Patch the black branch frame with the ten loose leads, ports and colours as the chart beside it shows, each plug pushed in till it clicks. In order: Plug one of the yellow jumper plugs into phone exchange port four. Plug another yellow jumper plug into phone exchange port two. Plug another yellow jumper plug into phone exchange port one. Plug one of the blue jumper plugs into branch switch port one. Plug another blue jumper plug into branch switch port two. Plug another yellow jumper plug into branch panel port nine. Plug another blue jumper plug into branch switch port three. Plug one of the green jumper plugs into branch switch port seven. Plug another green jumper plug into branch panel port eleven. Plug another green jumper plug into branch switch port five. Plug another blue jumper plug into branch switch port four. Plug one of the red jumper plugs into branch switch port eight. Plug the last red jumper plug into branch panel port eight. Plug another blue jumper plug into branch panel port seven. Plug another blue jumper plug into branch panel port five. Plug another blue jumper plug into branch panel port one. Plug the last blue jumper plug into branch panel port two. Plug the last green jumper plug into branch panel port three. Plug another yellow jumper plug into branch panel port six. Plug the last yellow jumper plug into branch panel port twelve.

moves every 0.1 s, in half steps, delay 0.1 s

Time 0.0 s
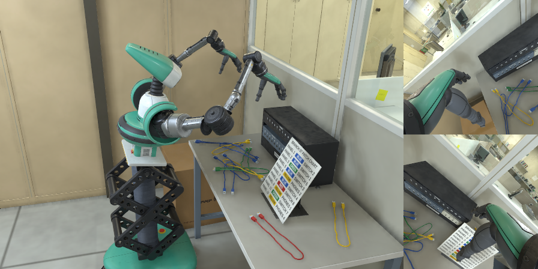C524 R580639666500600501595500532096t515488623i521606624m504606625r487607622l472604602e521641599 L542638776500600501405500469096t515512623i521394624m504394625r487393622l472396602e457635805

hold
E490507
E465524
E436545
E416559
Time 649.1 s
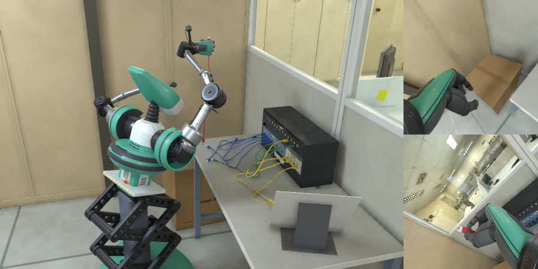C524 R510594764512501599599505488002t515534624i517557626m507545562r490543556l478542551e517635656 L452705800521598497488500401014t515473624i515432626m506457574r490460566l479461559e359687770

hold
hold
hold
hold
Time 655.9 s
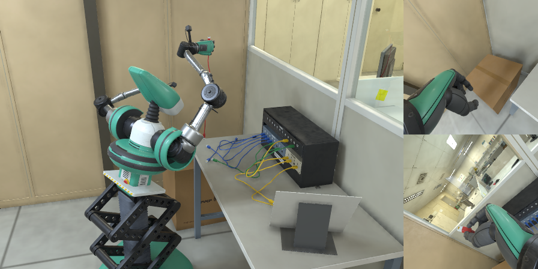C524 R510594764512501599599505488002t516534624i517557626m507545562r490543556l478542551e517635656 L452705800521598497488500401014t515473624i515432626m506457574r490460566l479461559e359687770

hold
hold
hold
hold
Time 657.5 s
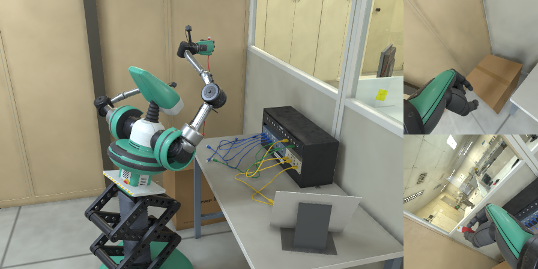C524 R510594764512501599599505488002t516534624i517557626m507545562r490543556l478542551e517635656 L452705800521598497488500401014t515473624i515432626m506457574r490460566l479461559e359687770

hold
hold
hold
hold
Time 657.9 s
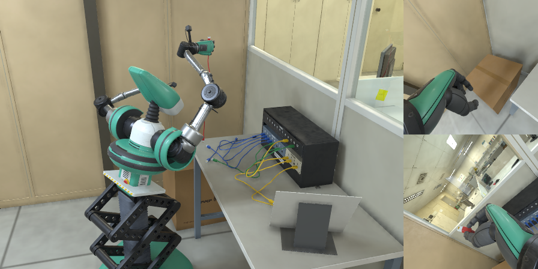C524 R510594764512501599599505488002t516534624i517557626m507545562r490543556l478542551e517635656 L452705800521598497488500401014t515473624i515432626m506457574r490460566l479461559e359687770

hold
hold
hold
R500502500
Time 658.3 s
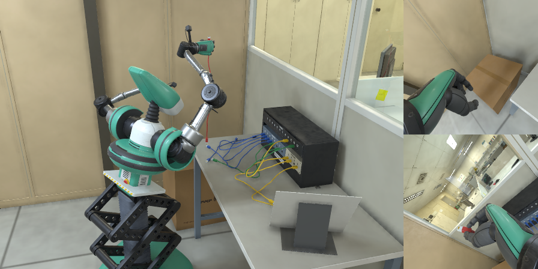C524 R510594764512501599599505488002t516534624i517557626m507545562r490543556l478542551e517635656 L452705800521598497488500401014t515473624i515432626m506457574r490460566l479461559e359687770

R500508500497500500500
R500514503494500500500
R499520504494498500500
R497526506493498502500t505523491i504476489
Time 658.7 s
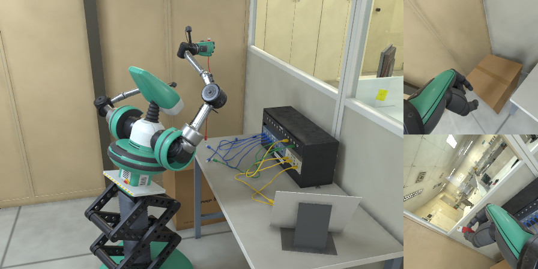C524 R510596764511504599599505488002t516534624i517557626m507545562r490543556l478542551e517635656 L452705800521598497488500401014t515473624i515432626m506457574r490460566l479461559e359687770

R499528504492498500500
R499530504492498500500
R500530506492498500500
R500528506490500502500
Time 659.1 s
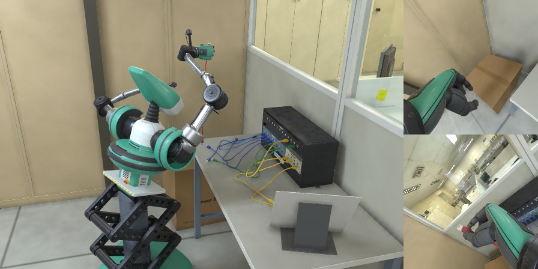C524 R510603766510509599599505490002t518534624i516556626m507545562r490543556l478542551e519636657 L452705800521598497488500401014t515473624i515432626m506457574r490460566l479461559e359687770

R499526504492500500500
R497522503494498500500t501523491
R499516501
R499510501497500500500
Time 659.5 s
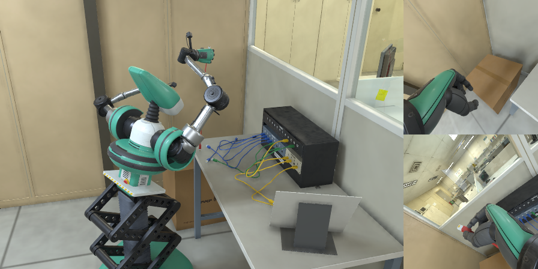C524 R510608767509514599599505490002t518534624i516556626m507545562r490543556l478542551e520637657 L452705800521598497488500401014t515473624i515432626m506457574r490460566l479461559e359687770

R500508500
R499508499
R500508500
R500506500
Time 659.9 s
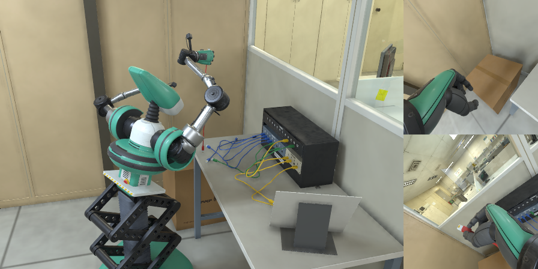C524 R510610767509515598599505490002t518534624i516556626m507545562r490543556l478542551e520638657 L452705800521598497488500401014t515473624i515432626m506457574r490460566l479461559e359687770

R500506500t500523491
R499508499
R500508500
R501506499
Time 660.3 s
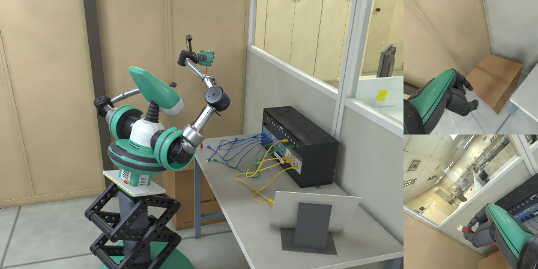C524 R510612767509515598599505490002t517534624i516556626m507545562r490543556l478542551e521638657 L452705800521598497488500401014t515473624i515432626m506457574r490460566l479461559e359687770

R501506499
R500508497
R503510494
R511516483496504502500
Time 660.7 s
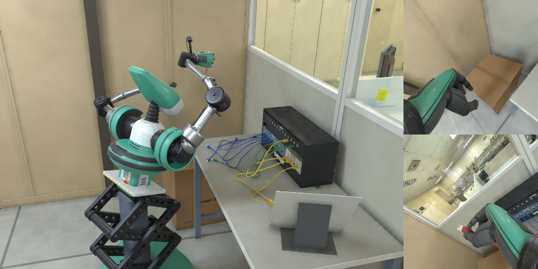C524 R510613766509515598599505490002t517534624i516556626m507545562r490543556l478542551e522639657 L452705800521598497488500401014t515473624i515432626m506457574r490460566l479461559e359687770

R522522465493506502500
R532532445490510502500
R543542431487512502500
R549554425484514502500
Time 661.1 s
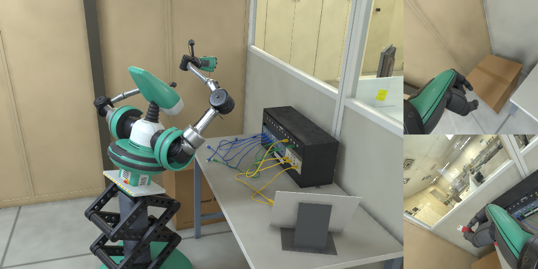C524 R515619758514520597599505484002t517534624i516556626m507545562r490543556l478542551e526640652 L452705800521598497488500401014t515473624i515432626m506457574r490460566l479461559e359687770

R550564423483514503500
R546576428485512505500t500523491
R545586432486512503500
R542596435486512503500e531532444
